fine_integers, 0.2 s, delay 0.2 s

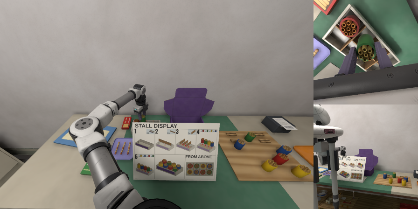R 837 109 952, 0 0 -100, 87 -49 0, 38. Base. Camera 258 0 1481, 81 0 -58, 0 -100 0
83740,10889,95198,27095,15865,-64,3816,0,0,0

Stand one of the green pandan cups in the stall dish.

83744,10904,91466,27086,15868,-50,3432,1,2,1
